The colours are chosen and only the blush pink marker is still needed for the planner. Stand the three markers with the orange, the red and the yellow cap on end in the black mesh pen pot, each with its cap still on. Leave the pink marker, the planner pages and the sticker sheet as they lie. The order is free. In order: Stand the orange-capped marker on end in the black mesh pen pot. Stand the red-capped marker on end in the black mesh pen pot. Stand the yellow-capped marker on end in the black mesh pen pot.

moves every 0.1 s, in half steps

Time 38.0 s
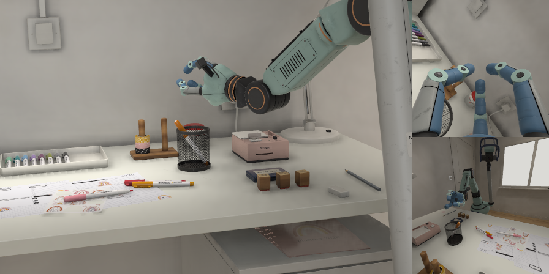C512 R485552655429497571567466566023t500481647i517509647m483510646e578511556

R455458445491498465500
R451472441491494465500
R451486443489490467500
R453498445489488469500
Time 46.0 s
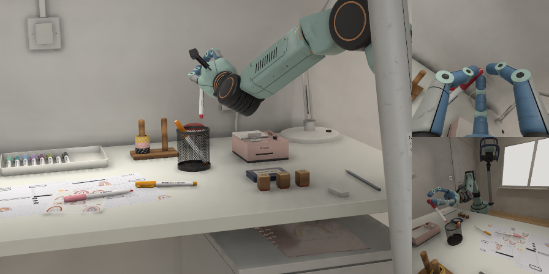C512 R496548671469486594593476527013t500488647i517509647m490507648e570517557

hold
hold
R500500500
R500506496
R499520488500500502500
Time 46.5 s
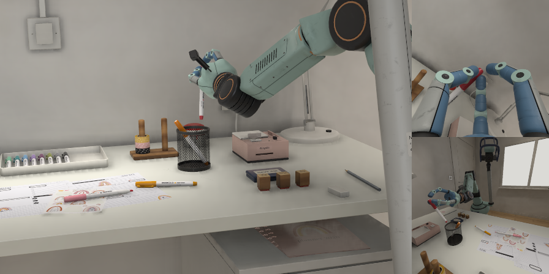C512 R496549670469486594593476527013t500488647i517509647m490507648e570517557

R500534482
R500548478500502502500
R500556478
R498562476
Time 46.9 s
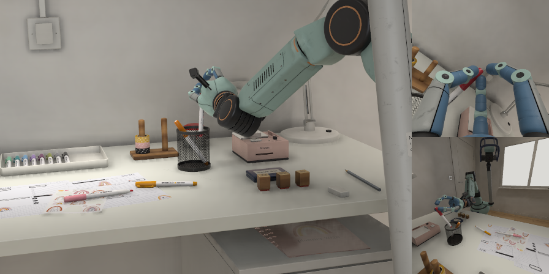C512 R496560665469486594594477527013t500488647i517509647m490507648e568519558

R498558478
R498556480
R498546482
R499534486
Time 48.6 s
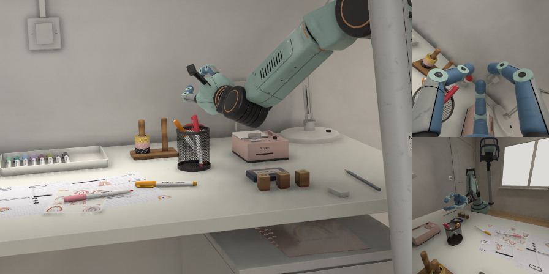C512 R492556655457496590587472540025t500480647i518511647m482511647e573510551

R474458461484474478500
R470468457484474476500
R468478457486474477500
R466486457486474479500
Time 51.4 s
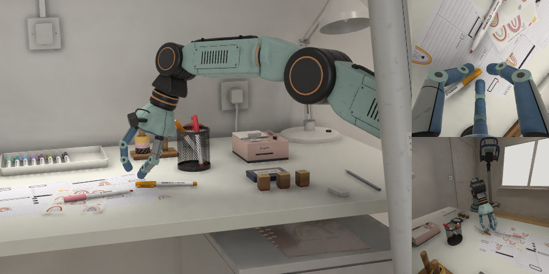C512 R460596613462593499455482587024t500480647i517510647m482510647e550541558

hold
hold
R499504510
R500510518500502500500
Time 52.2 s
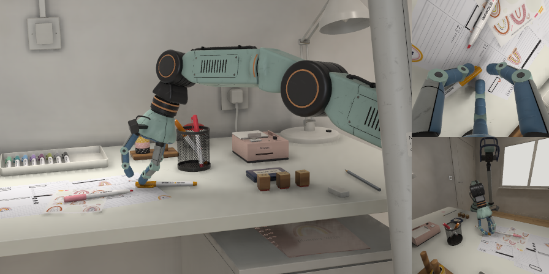C512 R460601616463593500456483588024t500480647i517510647m482510647e549546560

R500514500
R500510500
R500506500
hold
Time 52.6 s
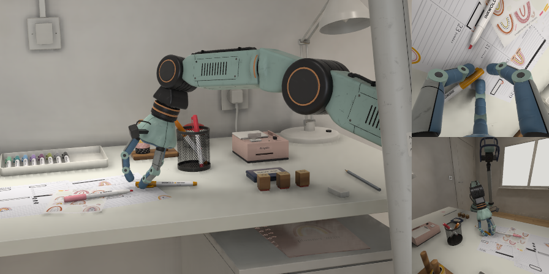C512 R460603616463593500456482588023t500480646i517510647m483510647e549546560

hold
Rt500499500
R500502500
Rm500500499
hold
R498500500
hold
Rm500500501
Rt500499500m505497501
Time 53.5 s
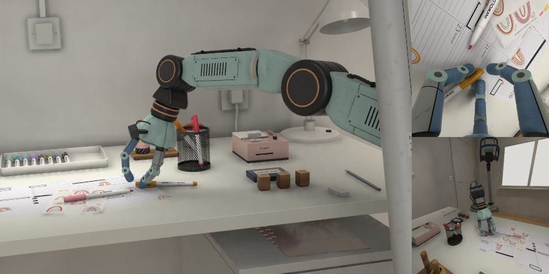C512 R459603616463593500456482588024t500480646i517510647m483510647e549546560

Rt500506501
hold
Rm505497500
Rm505497499
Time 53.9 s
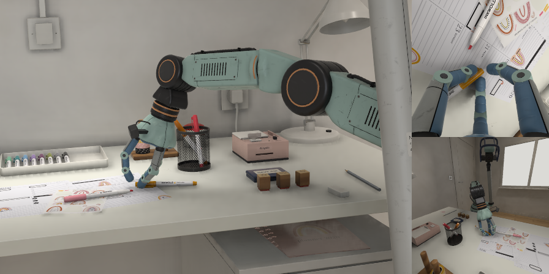C512 R459603616463593500456482588016t500485648i517510647m488507648e549546560

Rm505497500
Rt500501500m505496499
Rm506495498
Rm507493496
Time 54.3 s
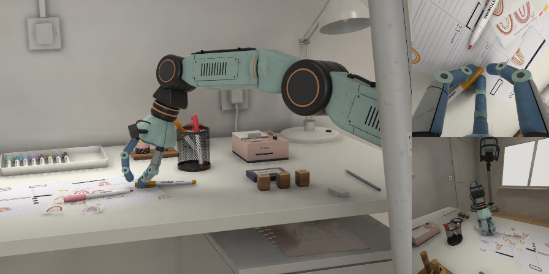C512 R459603616462593500456482588015t500485648i517510647m491506648e549546560

R500502500m507492495
Rm505492496
Rm503492496
Rm502492496
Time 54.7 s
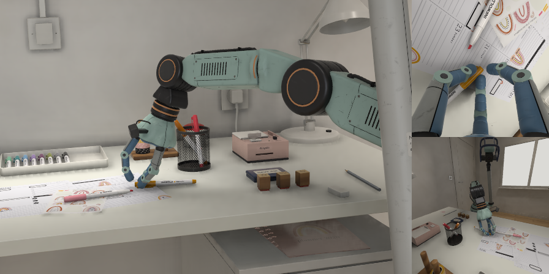C512 R460603616462593500456482588014t500484648i517510647m492505647e549546560

R500500500m501493497
R502486500502502502500m501493497
R506468501502502504500
R510448503503508512500m501502500
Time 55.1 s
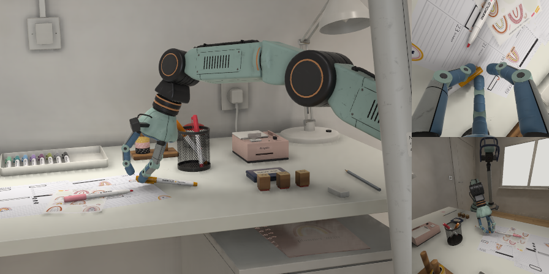C512 R460598616460592501458480589016t500483649i517510647m490503646e551542559

R512440505504514522500m503504501
R516436506505518527500m504504501
R517440508507520527500m504501500
R517444512507522527500t500502500m503498499
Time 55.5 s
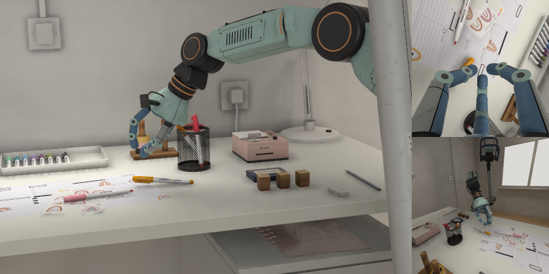C512 R463584618443582512476470592013t500486648i517510647m494508647e562522555

R517448512509522527500m499497499
R517452514510520525500
R509472507507512515500m498499500
R502492502m498500500
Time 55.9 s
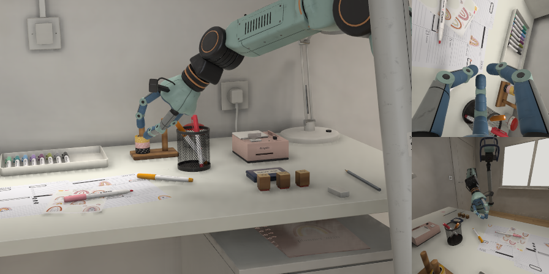C512 R465576620434572524492462592012t500487648i517510647m493505647e570511550

hold
hold
R491522513495498493500t500493498m491505500
R479546526489498485500
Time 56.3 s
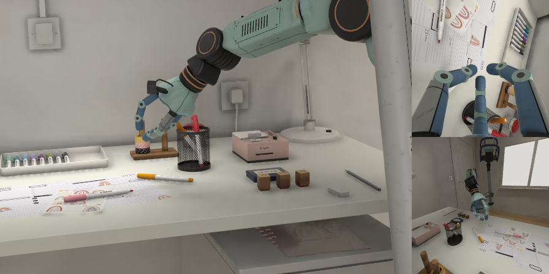C512 R464579622437575521490465593018t500484647i517510647m488507646e569513552

R470562535486498479500
R470566537486500477500t500498500
R477562534490504481500
R484550525497504488500
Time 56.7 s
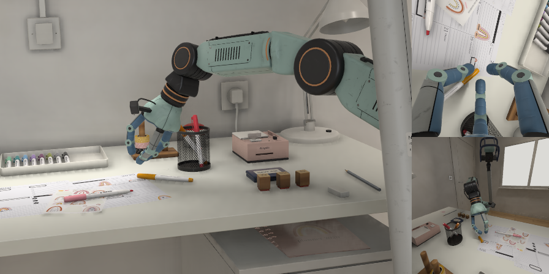C512 R459593629450585514486476596024t500480647i517510647m483510647e555537561

R491524511501502494500
R496506504
hold
hold
hold
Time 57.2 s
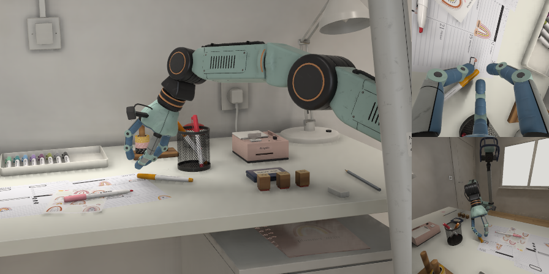C512 R458595630451586515486475596024t500480647i517510647m483510647e552544562

hold
R503504510
R506510519
R506520517500498500500
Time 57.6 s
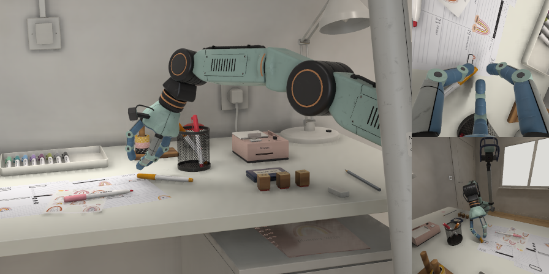C512 R459597633451586515486475596024t500480647i517510647m483510647e552548563

R505524511
R502524504
R500522500
R500516500
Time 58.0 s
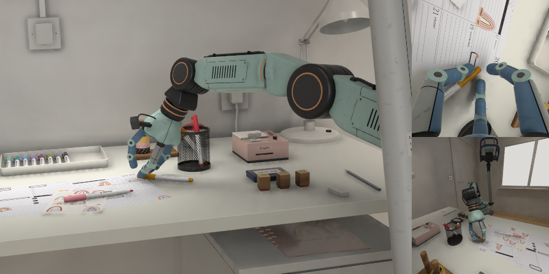C512 R459601634451586515485475596024t500480647i517510647m483510647e552549564

R500512500
hold
hold
hold
Rt500507500m505497500
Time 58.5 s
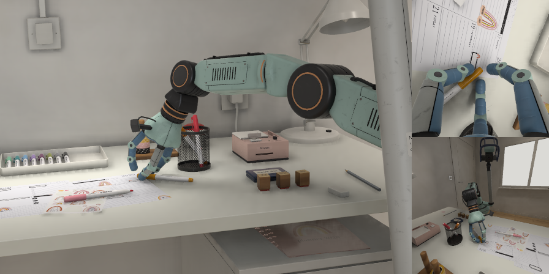C512 R459603634451586515485475596023t500480647i517510647m483510647e552549564

hold
Rt500507500
Rt500503500m505497500
Rt500503500
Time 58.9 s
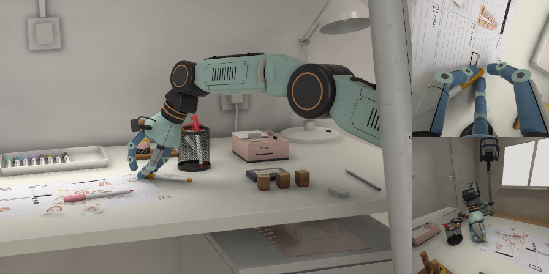C512 R459603633451586515485475596016t500487647i517510647m488508648e552549564

Rt500503499m504496500
Rt500504499m504496500
Rt500505498m505494499
Rt500505497m507493497
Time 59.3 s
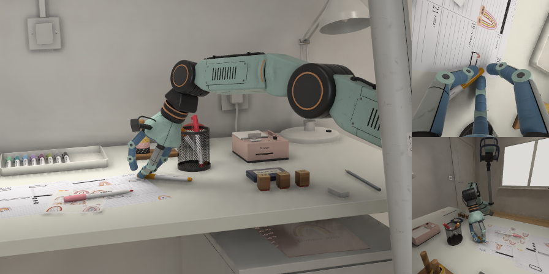C512 R459602634451586515485475596014t500488647i517510647m489507649e552548564

Rm508491495
hold
hold
hold
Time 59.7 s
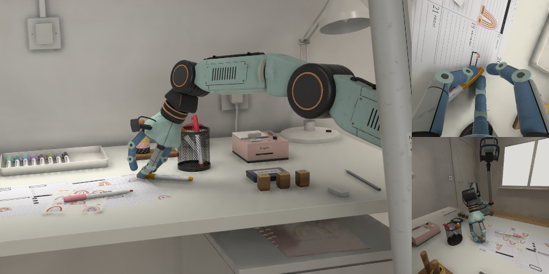C512 R459602634451586515485475596014t500488647i517510647m489507649e552548564

R500494500
R500486500
R502476500
R504472498
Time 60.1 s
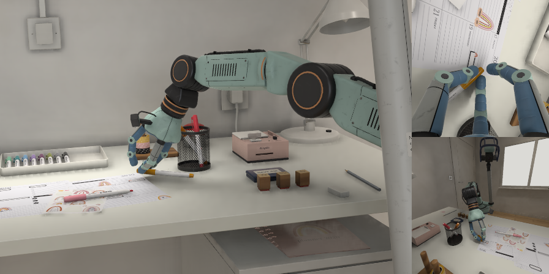C512 R459599633451586515485475596014t500488646i517510647m490507649e552548564

R504480498
hold
hold
hold
hold
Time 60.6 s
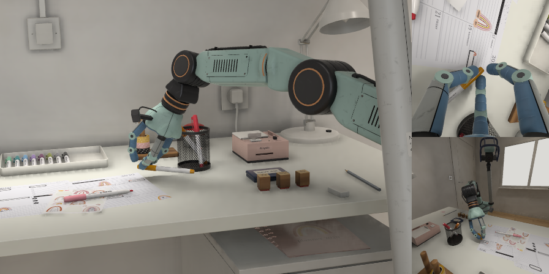C512 R460597633451586515485475596014t500488646i517510647m490507649e553547563

R504480500499502506500
R508458501501504512500
R514444501504510518500
R518438504508518525500
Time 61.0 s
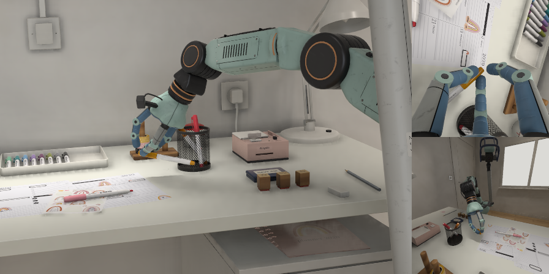C512 R461588634442579520494472596014t500488646i517510647m490507649e558535562

R522440506509522527500
R523444508511522527500
R523450510512522525500
R523452512512524525500
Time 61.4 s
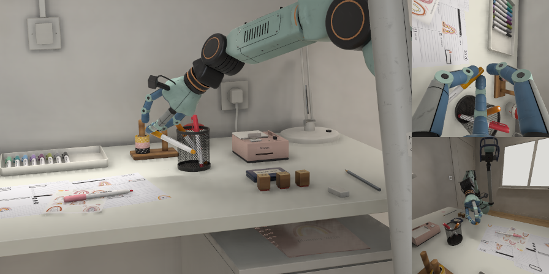C512 R466575636432564536517465592014t500488646i517510647m490507649e568517555

R525454514514524523500
R527458515514524521500
R525460516516526522500
R524462518516526520500
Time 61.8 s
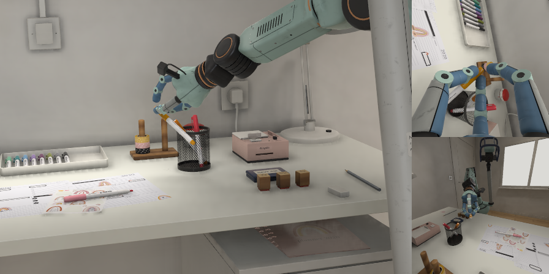C512 R471565640432547556540461583013t500488646i517510647m490507649e574508550

R526466519516526518500
R528468521516528520500
R528472521516528518500
R526472523517528516500
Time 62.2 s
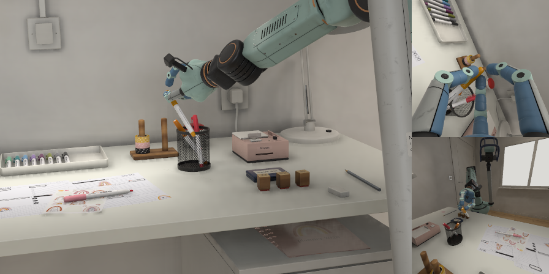C512 R478558646440530574561459567013t500488646i517510647m490507649e576505547

R528474523517530516500
R528478523517530516500
R528482525517530514500
R528484525517532512500
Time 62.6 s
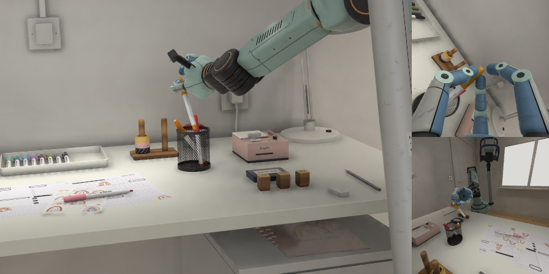C512 R485552652455515588579460546013t500488646i517510647m490507649e574506547

R528486525517532512500
R526488527517532512500
R526492527517532512500
R526494525517532512500
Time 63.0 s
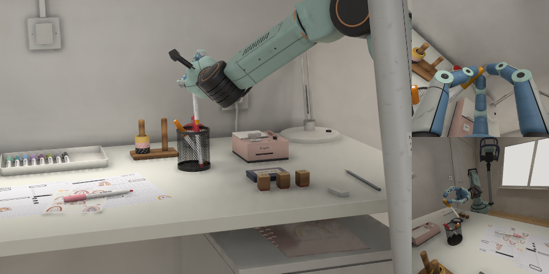C512 R491549658477500597591463521013t500488646i517510647m490507649e569511549

R526496523517530512500
R526500525517530512500
R526502527517530512500
R526504525513528509500
